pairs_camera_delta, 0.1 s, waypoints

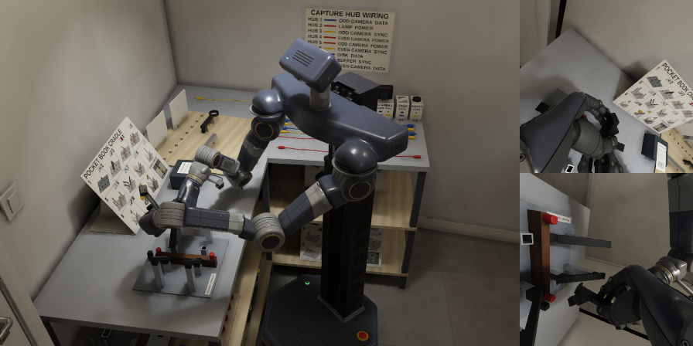R -293 147 1608, -77 61 19, 28 59 -76, 6, tips 16 35 125, 25 55 125, 6 57 125, -10 43 56, -22 42 51. L -331 122 1571, 4 -26 97, 76 -62 -19, 25, tips 15 -27 124, 24 -66 126, 6 -67 125, -10 -40 66, -22 -39 59. Base. Camera 1260, -5 -80 -60

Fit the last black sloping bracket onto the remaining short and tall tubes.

R: position x=+1 y=+0 z=+0 grip=-6 thumb thumb_x=+3 thumb_y=+15 thumb_z=-5 index index_x=-3 index_y=-10 index_z=-4 middle middle_x=-1 middle_y=-6 middle_z=-3 ring ring_x=+0 ring_y=+0 ring_z=+0 little little_x=+1 little_y=-1 little_z=+1 | L: position x=+0 y=-1 z=+0 grip=-8 thumb thumb_x=+0 thumb_y=-4 thumb_z=+0 index index_x=+0 index_y=+6 index_z=+0 middle middle_x=+0 middle_y=+5 middle_z=+0 ring ring_x=+0 ring_y=+0 ring_z=+0 little little_x=+0 little_y=+0 little_z=-1 | base forward=+0 left=+0 turn_left=+0.0
